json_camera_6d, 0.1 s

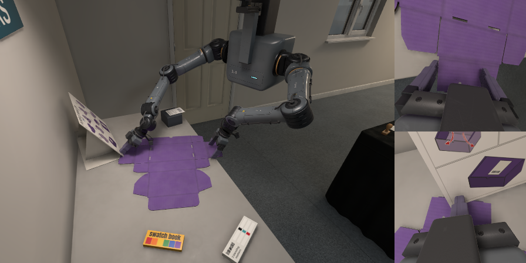R -409 106 1159, -70 71 12, -39 -51 76, 0. L 86 103 1189, -43 71 55, -9 -65 76, 94. Base. Camera 760, 2 -84 -55
{"right": {"position": [-0.409, 0.106, 1.159], "rotation": [-0.600, -0.487, -0.635, -0.393, -0.512, 0.764], "gripper": 0.000}, "left": {"position": [0.086, 0.103, 1.189], "rotation": [-0.897, -0.277, -0.345, -0.091, -0.646, 0.758], "gripper": 0.094}, "base": [0.000, 0.000, 0.000]}

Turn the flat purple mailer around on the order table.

{"right": {"position": [-0.414, 0.110, 1.157], "rotation": [-0.602, -0.483, -0.636, -0.399, -0.508, 0.764], "gripper": 0.000}, "left": {"position": [0.085, 0.099, 1.198], "rotation": [-0.899, -0.265, -0.349, -0.091, -0.666, 0.740], "gripper": 0.094}, "base": [0.000, 0.000, 0.000]}
